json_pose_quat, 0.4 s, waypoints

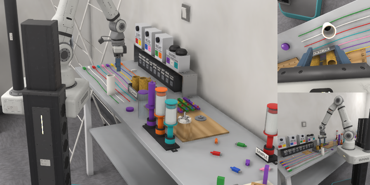R 326 -233 160, 0 0 -100, 96 27 0, 60. Base. Camera -1940 -694 919, 92 14 -36, 15 -99 0
{"arm": {"position": [0.326, -0.233, 0.160], "rotation": [0.002, -0.605, -0.796, 0.000], "gripper": 0.060}, "base": [0.000, 0.000, 0.000]}

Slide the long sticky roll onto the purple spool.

{"arm": {"position": [0.331, -0.193, 0.161], "rotation": [0.005, -0.573, -0.819, -0.002]}}
